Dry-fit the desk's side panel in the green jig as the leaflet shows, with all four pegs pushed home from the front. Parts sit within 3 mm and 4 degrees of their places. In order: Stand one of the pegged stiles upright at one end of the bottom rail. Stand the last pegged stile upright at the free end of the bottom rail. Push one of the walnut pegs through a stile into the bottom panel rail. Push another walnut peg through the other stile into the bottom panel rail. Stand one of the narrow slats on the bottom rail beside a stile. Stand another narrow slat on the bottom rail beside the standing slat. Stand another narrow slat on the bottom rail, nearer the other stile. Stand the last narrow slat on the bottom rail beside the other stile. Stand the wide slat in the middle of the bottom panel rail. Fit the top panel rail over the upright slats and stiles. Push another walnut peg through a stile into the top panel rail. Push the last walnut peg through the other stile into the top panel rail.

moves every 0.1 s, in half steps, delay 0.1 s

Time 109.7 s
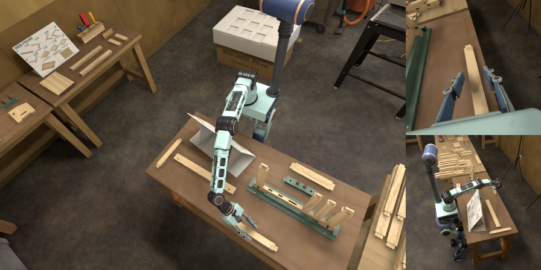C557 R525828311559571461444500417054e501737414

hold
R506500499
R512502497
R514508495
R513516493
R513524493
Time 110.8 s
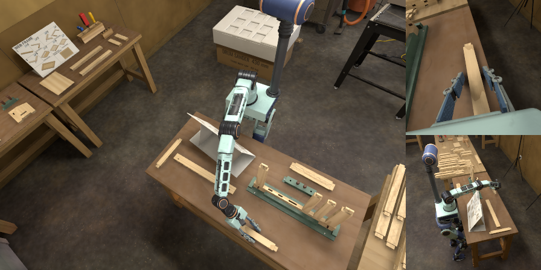C557 R530835308559571461444500417054e504744412

hold
R500500500500500500460
R500500500500500500460
R500500500500500500460
R500500500500500500460
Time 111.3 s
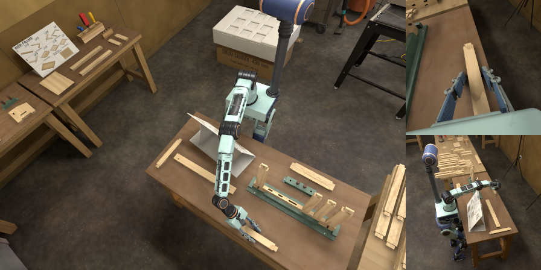C557 R530835308559571461444500417045e504744412

R500500500500500500466
hold
hold
hold
R500474500
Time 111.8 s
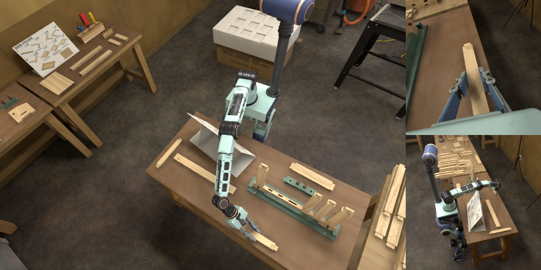C557 R530835308559571461444500417033e504744412

R500446500
R503428506501498506500
R511430517503494512500
R523436530506488521500
R531450539508484525500
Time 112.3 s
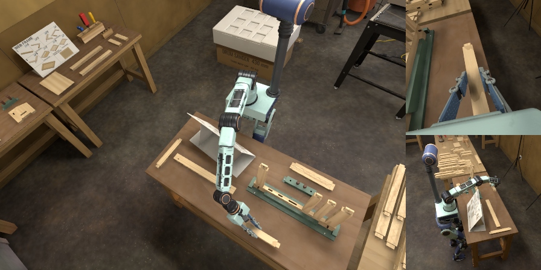C557 R531820311555575463446497416033e505729413

R522472526506488519500
R507492511
hold
hold
R516478520501490514500
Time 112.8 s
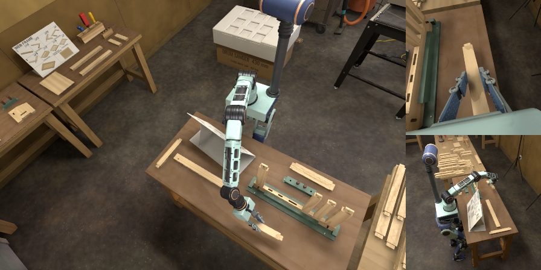C557 R535815315549581469453495412033e512717414

R532458541503480528500
R543444552505474537500
R547444556507470539500
R545446554505468539500
R547446555503466538500
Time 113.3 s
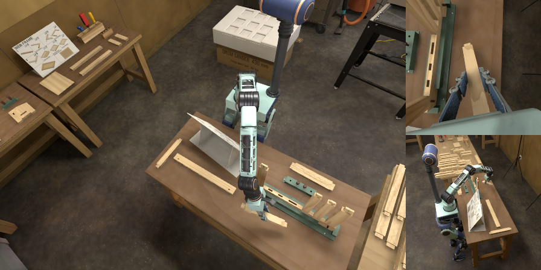C557 R544804327530593480475487404033e525701419

R543450552501466536500
R542454548499466536500
R540458546497466536500
R540460544495464536500
R538464544495464536500
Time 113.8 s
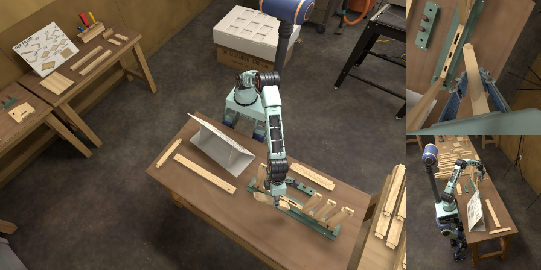C557 R556792341503598482512482402033e545685430

R537470539493466535500
R535474537491466535500
R533478533491466535500
R531482533489466535500
R529488531487468535500
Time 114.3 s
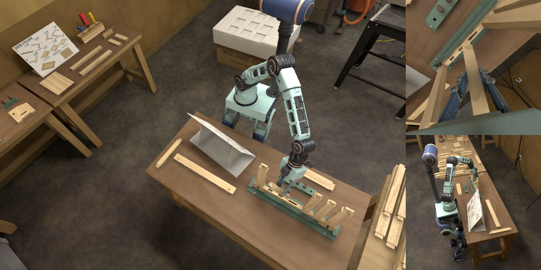C557 R565784351479593471549484414033e561676445

R528494527487466535500
R526500522487468533500
R522510520485468533500
R518516518483472533500
R513524511486476527500
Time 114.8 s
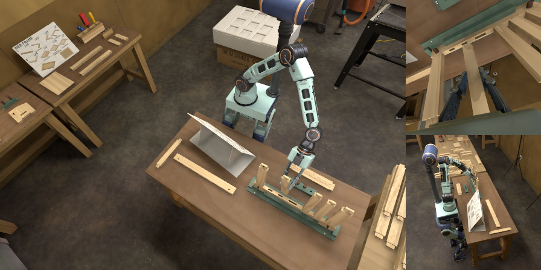C557 R571785357464578449576493435033e576675458

R506524503490484517500e547526516
R500516498495492510500
hold
hold
hold
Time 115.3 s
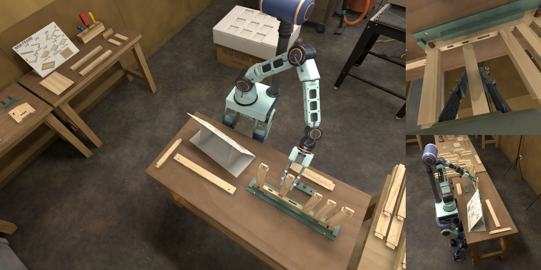C557 R572789358461570440583499444033e587680463

hold
R494508499502500500500
R490514501
R492512499502500500500
hold
hold
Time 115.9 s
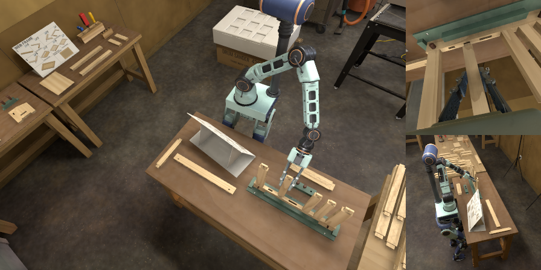C557 R571791358461571441583500444033e587681462

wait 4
R500500500
R498504498
R498508498
R500510500
R500510502
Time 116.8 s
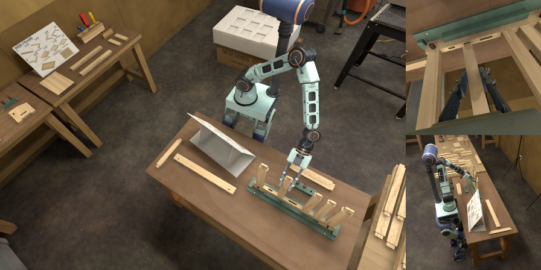C557 R570792358461571442583500444033e587681461

R500510500
R500506500
R500502500
hold
hold
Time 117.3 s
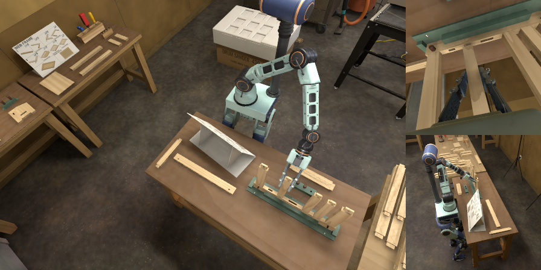C557 R570794358461571442583500444033e588683461

R500510500
R500520500
R500516500
R500506500500500500513
hold
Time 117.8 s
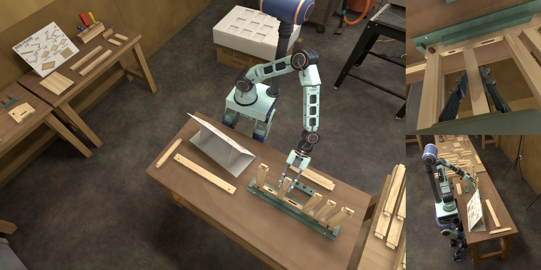C557 R570796358460571441583500444033e590685460

hold
hold
hold
hold
R511480517
R521460532500500500508
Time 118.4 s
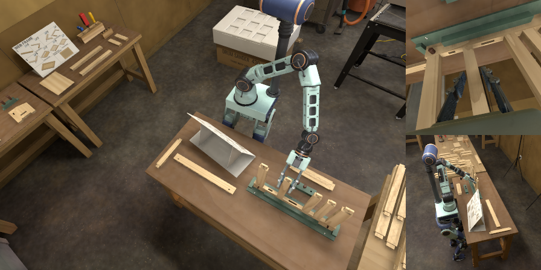C557 R570797358461571442583500444046e590685460

R528448545502502498500
R526442551508502499500
R507434555521502494500
R483432557535504487500
R457438552544506484500
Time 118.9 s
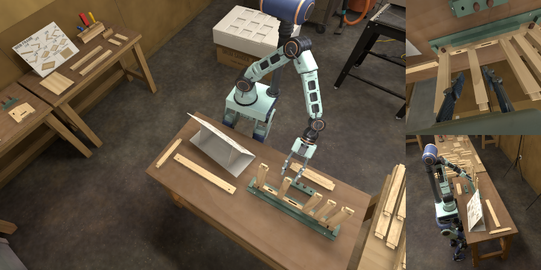C557 R576782370462576447582502443054e579671469

R442448547548506482500
R430456546550506482500
R415458547550508480500
R409464546546508480500
R406468544542506482500
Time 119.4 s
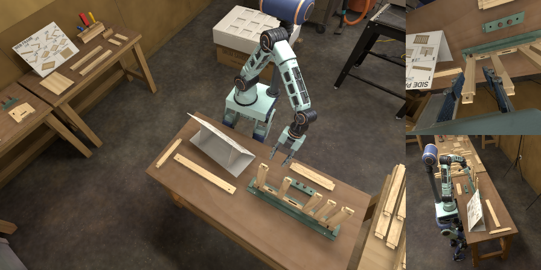C557 R560768383474596486580513442054e553661468

R402472543538506483500
R402476543534508483500
R400480543530508485500
R400486543525506486500
R402490543521506488500
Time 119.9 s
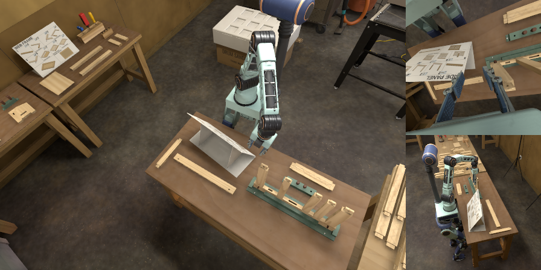C557 R533760395491598519580519442054e542660464

R400492543519506488500
R400494541517504489500
R400500541513504489500e474510478
R402504543511504489500
R402508543509502491500
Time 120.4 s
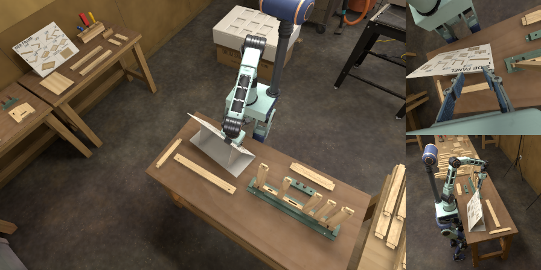C557 R506758407505594535579518442054e533662459

R400512543507502493500
R400516543505502492500
R402522541503502492500
R404528539503500492500
R406532540501500494500
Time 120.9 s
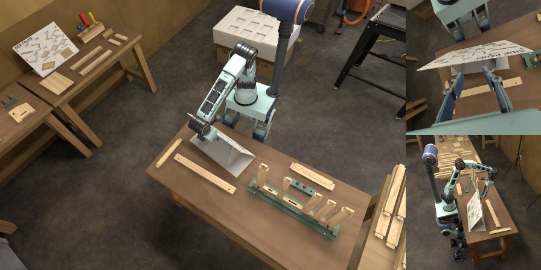C557 R479762418515591540579513441054e521666453

R406536540499500494500
R408540540497500494500
R408544538496500496500
R410550536496498498500
R415554534496498498500
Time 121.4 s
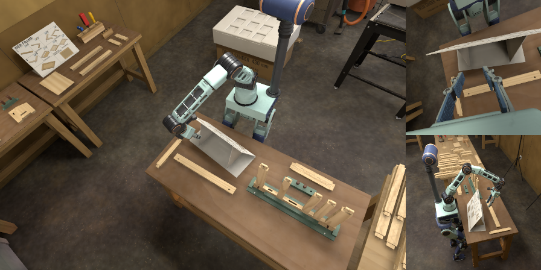C557 R453773429522590539580506440054e505675447

R417560535496498498500e437548484
R419564533494498497500e437552488
R423566529
R423572529496500500500
R427576528
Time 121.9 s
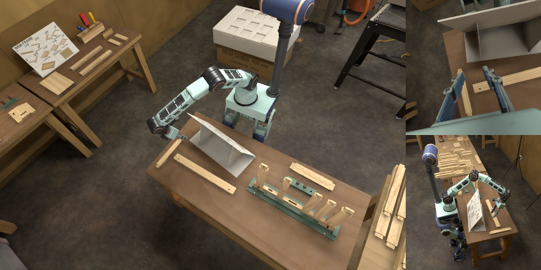C557 R431789438525590536581501441054e487689443

R433578526498498500500
R438584522
R444586519
R456588518
R473582514
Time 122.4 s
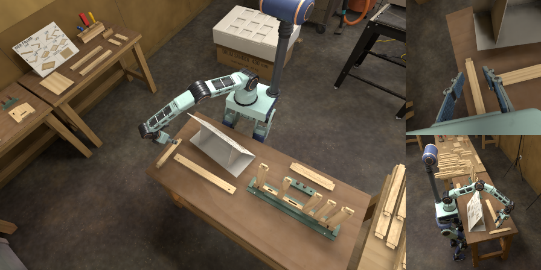C557 R413811445526590535581499441054e469709445

R491566509
R503550508
R506528505
R502508500
hold
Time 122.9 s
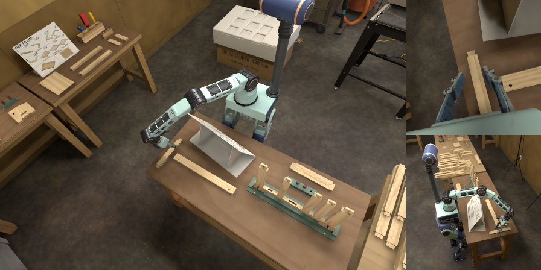C557 R410827448526590535581500441054e464719445

R500500500
hold
hold
R501502494
R503504488
R505510490
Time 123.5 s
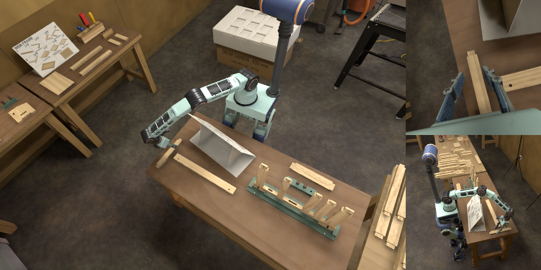C557 R410828447525591534581500441054e464719445

R504516496500500502500
R504524502
R504528504
R502524504
R502516504
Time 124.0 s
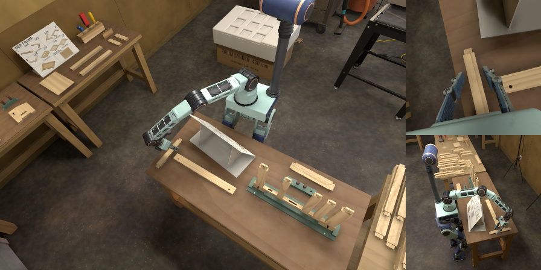C557 R411833446524591534581500442054e464721444

hold
hold
hold
R500500500500500500460
R500500500500500500460
R500500500500500500460
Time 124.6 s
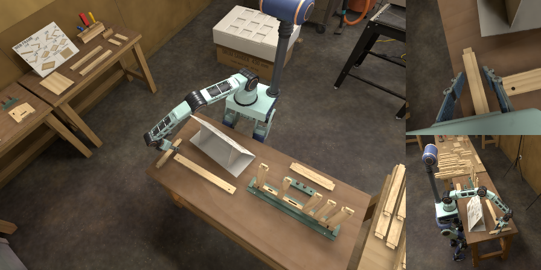C557 R411835447524591534581500442054e464722444

R500500500500500500460
R500500500500500500463
hold
hold
hold
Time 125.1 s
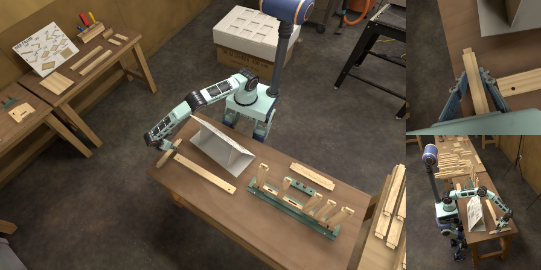C557 R411835447524591534581500442033e464722444

R500474500
R500446498
R503428494e518456498
R507426491e522456496
R516428477
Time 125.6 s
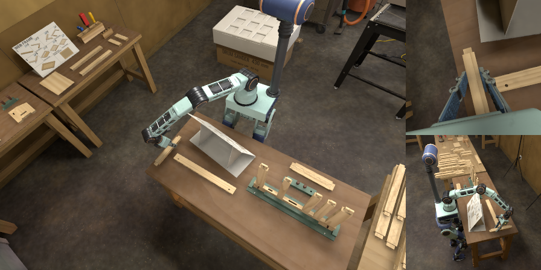C557 R412823446524591534581501442033e466716444

R521436468
R516462475
hold
R500500500
hold
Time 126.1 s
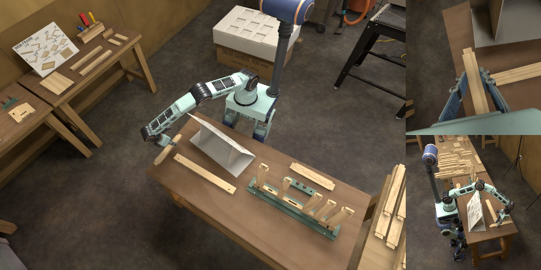C557 R415812441524591535581500442033e472708442

hold
Re495496508
Re491492515
Re488492517
R509482487
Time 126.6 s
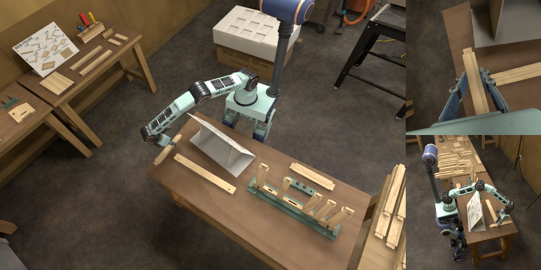C557 R415812441524591535581500442033e470707444

R523456468
R541438451
R549430444500500502500
R555430443500504504500
R557430445499506508500
